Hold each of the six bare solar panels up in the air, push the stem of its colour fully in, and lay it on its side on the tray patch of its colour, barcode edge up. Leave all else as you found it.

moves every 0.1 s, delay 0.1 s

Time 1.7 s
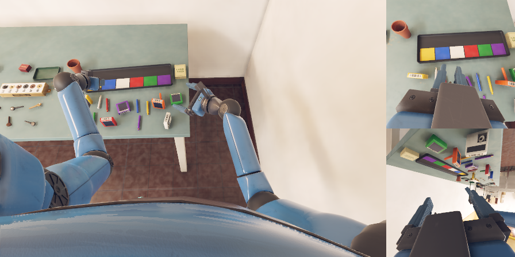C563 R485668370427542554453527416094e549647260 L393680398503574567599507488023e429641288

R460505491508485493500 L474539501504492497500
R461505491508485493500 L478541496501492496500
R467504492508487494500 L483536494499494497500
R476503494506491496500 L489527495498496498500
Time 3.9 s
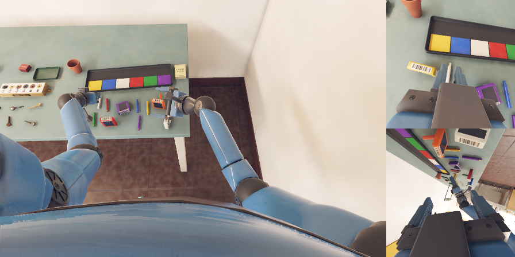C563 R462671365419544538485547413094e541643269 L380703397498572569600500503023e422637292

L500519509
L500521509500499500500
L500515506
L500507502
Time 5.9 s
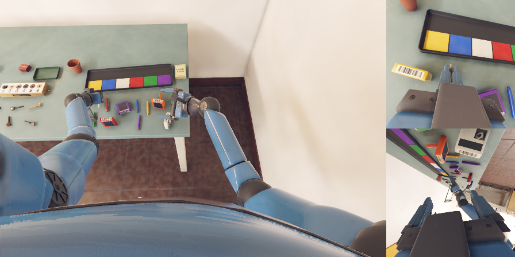C563 R468674365420546539485547413094e543644268 L383708400499574568600496506008e421632298

R531516501499502497460 L534491488492492487500
R530516501499502496500 L537494487491492486500
R526514501 L538494488490491485500
R518509501500501498460 L538494488490491485500
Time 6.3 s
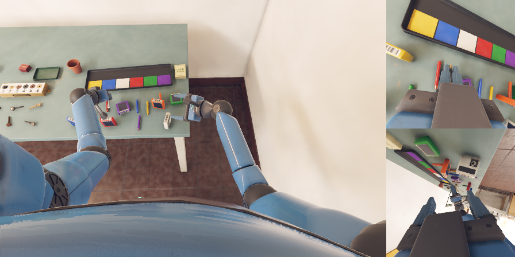C563 R479680366423550540484547413079e546645265 L396704395505580560597481518008e428639291

R510505500500501498460 L538493488491492485500
R504502500500500499467 L538494487491492485500
L538493488491491485500
L539493488491492485500
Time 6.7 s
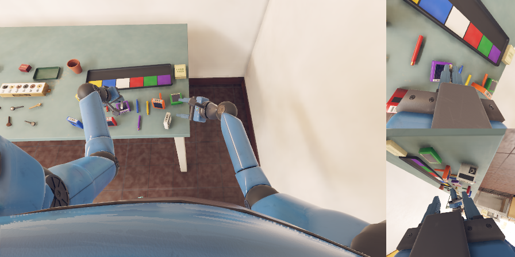C563 R485683366425551541485547413050e548645265 L414701389517586548585463537008e433642288

R500500500 L539492488491492485500
L539493488491492485500
L539492488491491485500
L539492488491491486500
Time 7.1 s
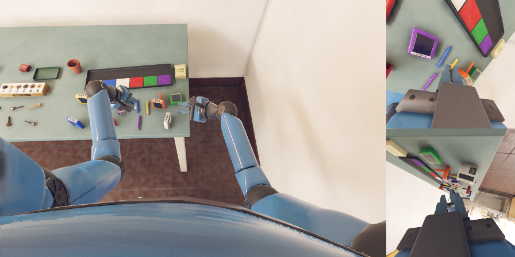C563 R485683366425552541485547413021e548645265 L432698384531587539569451553008e437643285

L539492488491492485500
L538491488491492485500
L538491488491492485500
L538492488491492486500
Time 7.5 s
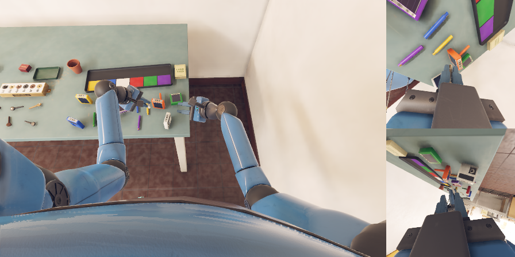C563 R485683366425552541485547413021e548645265 L449694378545583532550447569008e441645282

L538491488491491485500
L538491489491491485500
L537491489491492486500
L532491490492493488500
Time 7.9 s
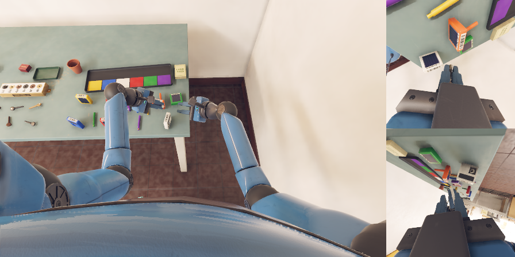C563 R485683366425552541485547413021e548645265 L466691373558576528528449581008e444646278

L525494492494494490500
L515496496497497494500
L506498498499499497500
hold
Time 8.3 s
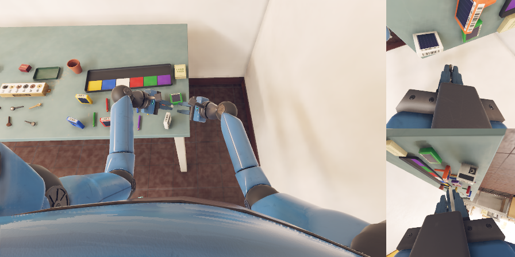C563 R485683366425551541485547413021e548645265 L475688371565571527516453587008e445647276

hold
L500500500
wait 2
R494499500
R487498501
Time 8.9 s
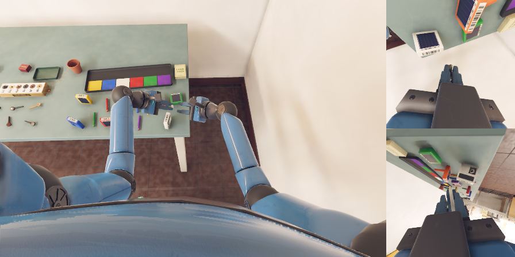C563 R485683366425551541485547413021e548645265 L475688370566570527515453587008e445647275

R482497502
R481497502
R487499501
R494500500
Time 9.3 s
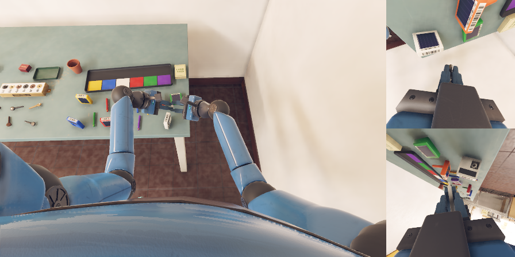C563 R477682367425552541485547413021e546644267 L475688370566570527515453587008e446647275

R498499500
hold
hold
R500499500500501500479
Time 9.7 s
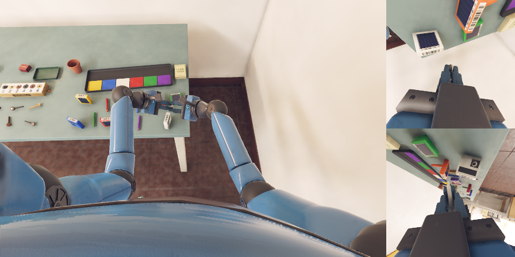C563 R476682367425552541485547413021e545644267 L475688370566570527515453587008e445647275

hold
hold
hold
hold
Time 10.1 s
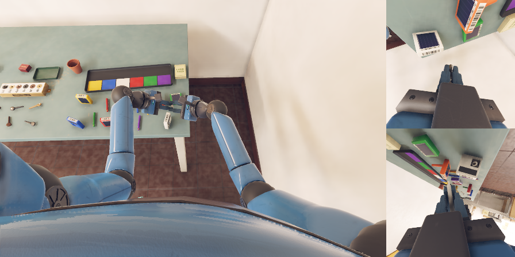C563 R476682367425552542484547413017e545644267 L475688370566570527515453587008e446647275

hold
hold
hold
L500500500500500500511
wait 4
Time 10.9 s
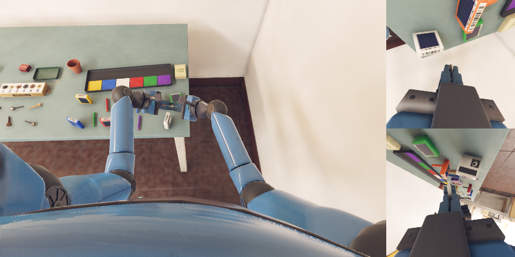C563 R476682367425552542484547413009e545644267 L475688370566570527515453587008e445647275

hold
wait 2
L494497499
L488495499499500500500
R501497501500499501500 L482495498496500499500
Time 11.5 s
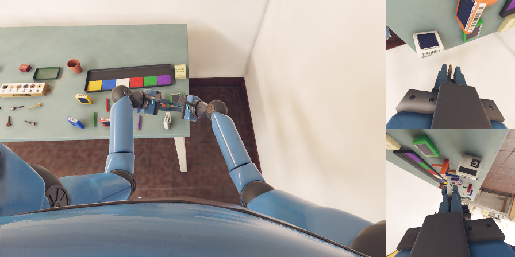C563 R476682367425552542484547413009e545644267 L474688370566570527515453587019e445647275

R501493502499499502500 L479497497493501498540
R503485505497498504500 L483503496488502497540
R505478508495496506500 L489508495484503496540
R506473511494496507500 L492510494483503496540
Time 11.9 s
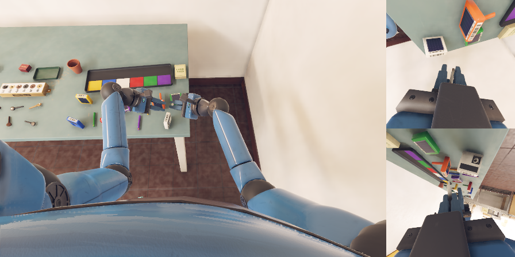C563 R476680368423550540484545412009e545644269 L467687369568571520515459590019e442645280

R506471511493496507500 L494511494482502496540
R504476508494496506500 L494510494482502496540
R503484505497498505500 L494509494483503496527
R501492502499499503500 L495507495487502497500
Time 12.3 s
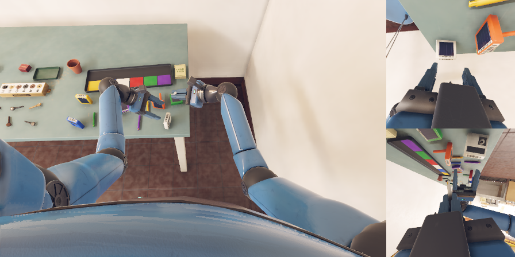C563 R479667372416545530486534407009e546640277 L463692366573568496517487598069e438640291

R500497500 L497503496492501499500
R500499500 L499501498
hold
L500500500500500500500
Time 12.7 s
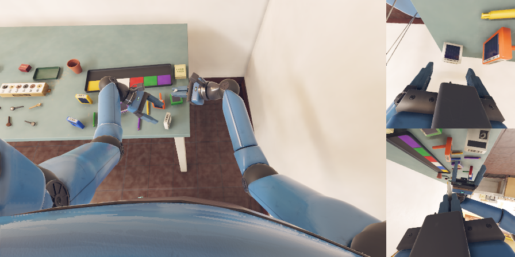C563 R480665373414543528486533407009e546639278 L462694365575564485519500598082e437637298

hold
L500499500
hold
hold
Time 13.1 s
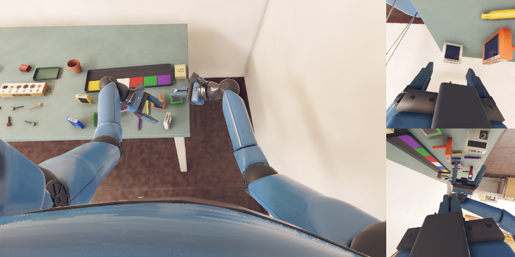C563 R480665373414543528486533407009e546639278 L462694365575564485519500598082e436636298

L504507499
L507515498
L510522498
L512525498
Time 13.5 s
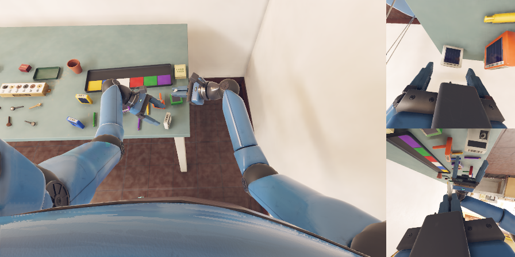C563 R479665373414543529486533407009e546639278 L464699364575564485519500598082e437636299

L511523498
L508518498
L504510499
L502505500
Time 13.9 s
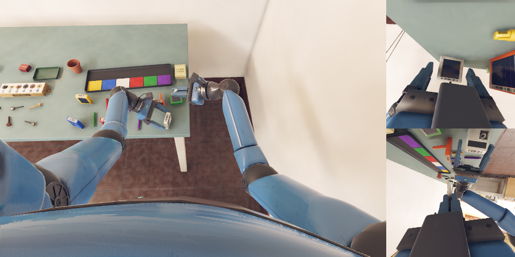C563 R479665373414543528486533407009e546639278 L468708364575564485519500598082e438634302

hold
hold
L500500500500500500466
hold
hold
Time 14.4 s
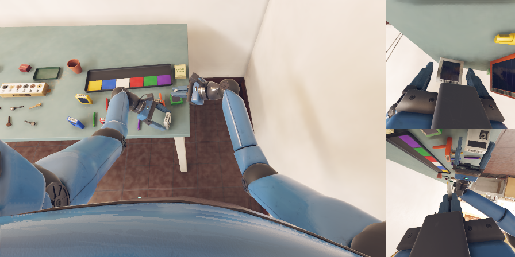C563 R480665373414543528486533407009e546639278 L469709364575564485519500598082e438634303

hold
hold
hold
hold
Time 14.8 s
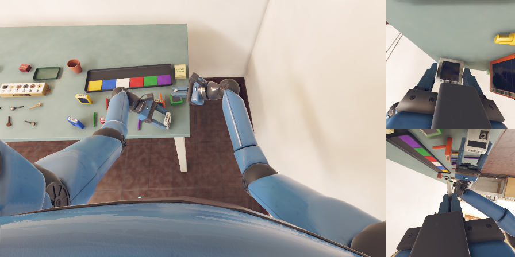C563 R480665373414543528486533407009e546639278 L469709364575564485519500598060e438634303

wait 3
R500499499498500501500 L500494500
R500498499495499502500 L500488500501500499500
R501496498491499504500 L500479499502498496500
R501494497487499506500 L500471499503496492500
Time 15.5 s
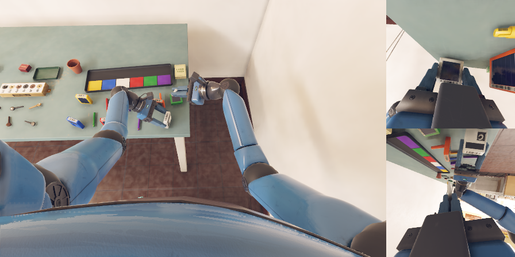C563 R480665373414543527486530406009e546639279 L469706364575564486519499598059e438635301

R500494496485498507500 L501468499505494488500
R500493497485498508500 L501469500506492485500
R501494497485498508500 L500471500506492484500
R501494497485498507500 L499472501507492483500
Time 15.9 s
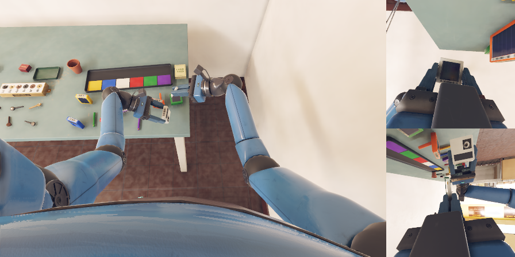C563 R480662372409538516486507401009e547636284 L469693364585552497509490599059e438641291

R501493497485498507500 L499474501507491483500
R501492497485498508500 L499476500507491484500
R501493497485498508500 L499477500507492484500
R501493498485498507500 L499478500507492483500
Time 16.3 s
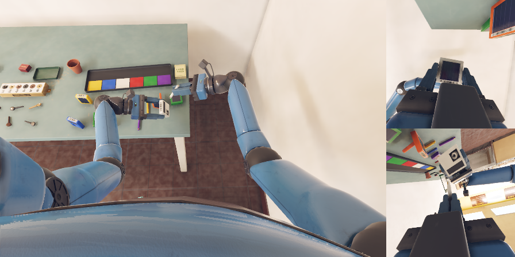C563 R480659370405529505490483402009e547633289 L468682364595529513493479598059e438644283

R500494497485498507500 L498481500507491484500
R500494497486498507500 L498484500506492485500
R499500497489498506500 L498488500505494488500
R497506496492499504500 L498492499504495491500
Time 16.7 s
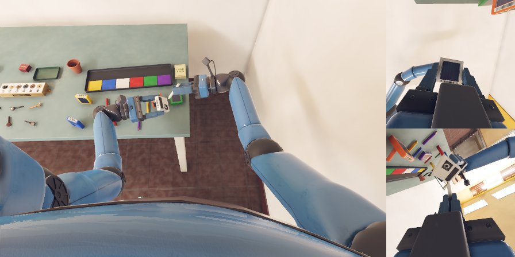C563 R480657369402519497496460408009e548629294 L468673364596504527475473593059e438646277

R496509496495500502500 L499496499502497495500
R496508497
R498504499
hold
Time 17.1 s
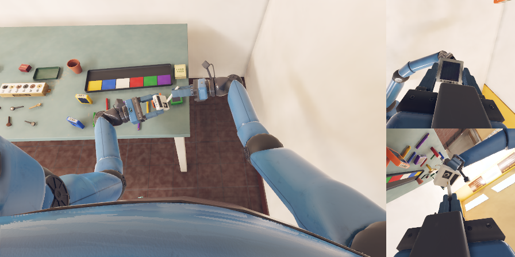C563 R479660368401514494498453412009e547628295 L467671364595495532468472591059e439647275

R500500500
hold
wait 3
R499501499 L501498500
R499502499500500501500 L502497501
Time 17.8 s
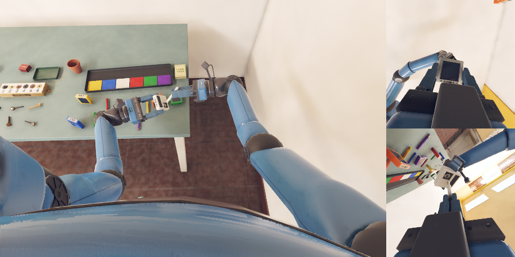C563 R479660368401515494498453412009e547627296 L467671364595495531468473591059e439646276

R498502499 L503497501
R498502499 L502497501
R499502498 L502498501
R499502499
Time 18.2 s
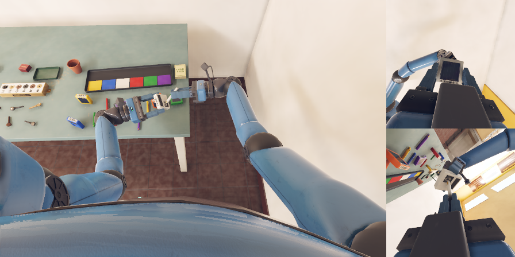C563 R478661368401514494498453412009e546627296 L468670364595495532468473591059e439647275

R499501499 L501498500
R499500499 L501498500
R499502499 L501498500
R498502499 L502498501
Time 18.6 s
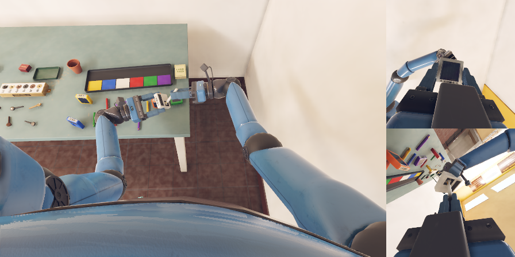C563 R478662367401514494498453412009e546627296 L468670365595495531468473591059e439647275

hold
hold
hold
R498502498500499500500 L502497501500500499500
R496504497 L503495502501499498500
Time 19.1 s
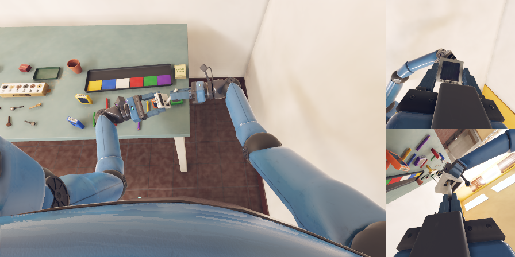C563 R477662367401514494498453412009e546627296 L469670365595496531469472591059e439647275

R495505496 L504493503
R494507495 L505493503501499497500
R494507495500499498500 L505493503
hold
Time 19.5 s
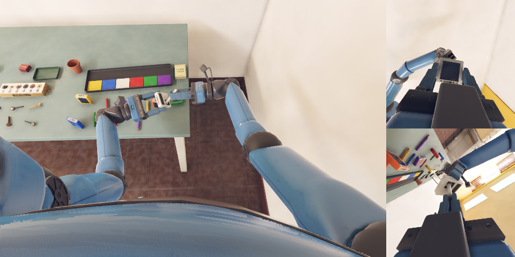C563 R477663367401513494499453412009e546626297 L469669365595495532468472591059e440647275

L504494503
hold
R497504497499500499500 L503496501500500499500
R498503497 L501498500
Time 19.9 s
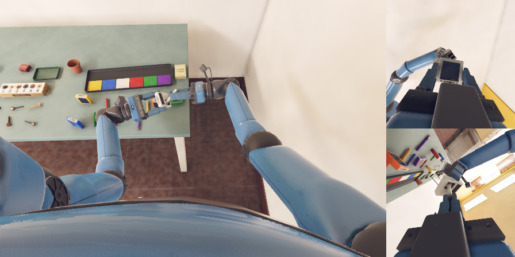C563 R477663367401513494499453412009e546626297 L469669365595495532468472591059e440647275

R499501499500500500500 L500500500500500500500
R501499500 L499501500500501501500
L499501499
hold
